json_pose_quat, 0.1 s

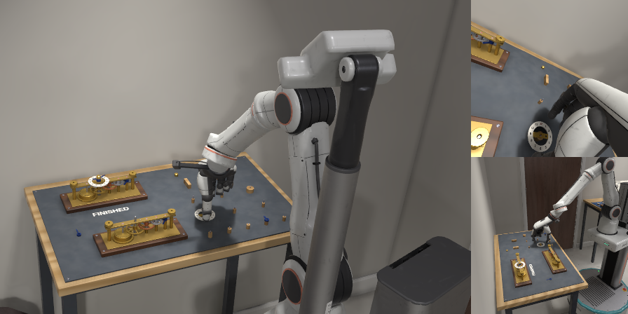R 610 -165 47, 0 0 -100, 80 -60 0, 46, tips 21 20 176, 22 113 178, 9 62 106, -14 57 94, -30 56 85. Base. Camera -537 833 1067, 63 -60 -49, -66 -75 8
{"arm": {"position": [0.610, -0.165, 0.047], "rotation": [0.001, -0.895, -0.446, 0.001], "gripper": 0.046, "thumb": [0.021, 0.020, 0.176], "index": [0.022, 0.113, 0.178], "middle": [0.009, 0.062, 0.106], "ring": [-0.014, 0.057, 0.094], "little": [-0.030, 0.056, 0.085]}, "base": [0.000, 0.000, 0.000]}

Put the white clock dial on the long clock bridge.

{"arm": {"position": [0.611, -0.167, 0.043], "rotation": [0.002, -0.890, -0.455, 0.000], "thumb": [0.021, 0.019, 0.176], "index": [0.021, 0.112, 0.178], "ring": [-0.014, 0.056, 0.094], "little": [-0.029, 0.055, 0.084]}}
